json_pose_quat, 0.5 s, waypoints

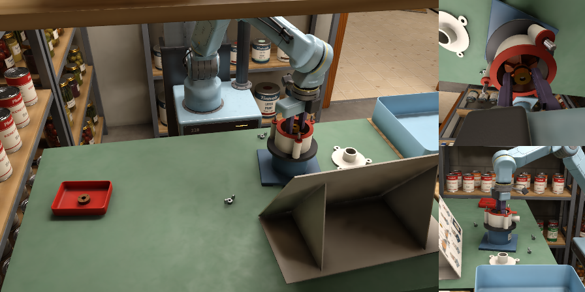R 592 186 144, 0 0 -100, 39 -92 1, 31. Base. Camera 1390 -173 721, -78 14 -61, 17 98 1
{"arm": {"position": [0.592, 0.186, 0.144], "rotation": [0.003, 0.980, 0.198, 0.002], "gripper": 0.031}, "base": [0.000, 0.000, 0.000]}

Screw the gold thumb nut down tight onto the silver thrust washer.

{"arm": {"position": [0.582, 0.173, 0.143], "rotation": [0.003, 0.746, 0.666, -0.001]}}
